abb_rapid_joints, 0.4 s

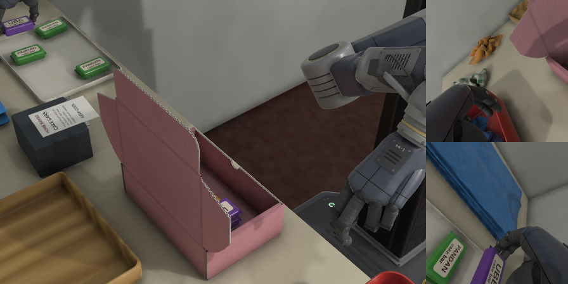R joints 66 73 -71 38 66 -45 -32, 565 -679 74, -1 -34 -94, 100 -8 2, 64, tips 15 7 125, 24 85 125, 7 86 126, -10 41 57, -22 41 52. L joints -33 61 65 117 -35 -107 -57, 460 279 183, 0 0 -100, -100 0 0, 70, tips 15 -4 124, 24 -87 125, 6 -90 125, -10 -40 66, -22 -39 60. Torso joints 552. Base. Camera 979 613 846, -45 -59 -67, -79 61 0
T_ROB_R: MoveAbsJ [65.8,72.8,-71.3,38.3,66.1,-44.8,-32.0], vmax, fine, tool0;
T_ROB_R: g_MoveTo 63.5;
T_ROB_R: Set_thumb [14.9,6.9,124.6];
T_ROB_R: Set_index [23.9,85.3,125.4];
T_ROB_R: Set_middle [6.7,85.6,125.6];
T_ROB_R: Set_ring [-9.7,40.9,57.0];
T_ROB_R: Set_little [-21.6,40.7,52.0];
T_ROB_L: MoveAbsJ [-33.0,61.5,65.3,117.3,-35.4,-106.5,-56.6], vmax, fine, tool0;
T_ROB_L: g_MoveTo 69.6;
T_ROB_L: Set_thumb [15.2,-3.8,124.4];
T_ROB_L: Set_index [24.0,-86.8,125.4];
T_ROB_L: Set_middle [5.9,-89.9,125.3];
T_ROB_L: Set_ring [-9.7,-40.3,66.4];
T_ROB_L: Set_little [-21.5,-38.8,60.3];
Set_torso [552.4];
Set_base [0.0,0.0,0.0];

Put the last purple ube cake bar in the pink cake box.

T_ROB_R: MoveAbsJ [74.5,70.9,-74.4,65.8,58.0,-53.5,-16.0], vmax, fine, tool0;
T_ROB_R: g_MoveTo 48.9;
T_ROB_R: Set_thumb [15.5,19.1,124.3];
T_ROB_R: Set_index [22.9,78.7,125.3];
T_ROB_R: Set_middle [6.6,79.2,125.0];
T_ROB_R: Set_ring [-10.2,42.6,55.9];
T_ROB_R: Set_little [-21.3,40.7,52.0];
T_ROB_L: MoveAbsJ [-33.0,61.5,65.2,117.2,-35.5,-106.5,-56.6], vmax, fine, tool0;
T_ROB_L: g_MoveTo 34.3;
T_ROB_L: Set_thumb [15.1,-22.6,124.4];
T_ROB_L: Set_index [23.8,-70.8,125.4];
T_ROB_L: Set_middle [5.9,-70.7,125.4];
T_ROB_L: Set_ring [-9.8,-40.4,66.2];
T_ROB_L: Set_little [-21.4,-38.8,60.6];
Set_base [0.1,-0.1,0.0];
